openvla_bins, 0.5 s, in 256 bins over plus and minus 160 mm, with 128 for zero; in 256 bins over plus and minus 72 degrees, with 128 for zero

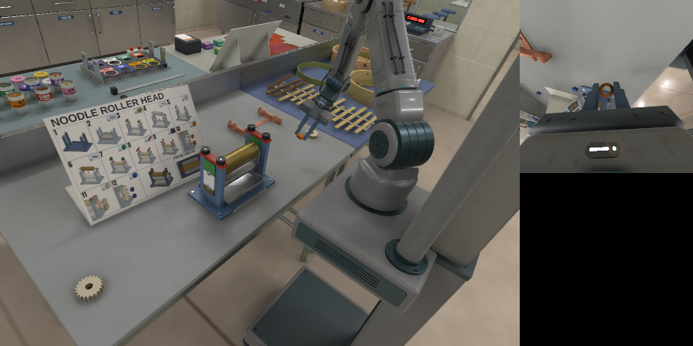R 155 -143 1173, -53 79 31, 79 59 -16, 25. Base. Camera 717, 12 -77 -63

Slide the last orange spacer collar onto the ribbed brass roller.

53 140 79 73 121 138 0 128 128 128
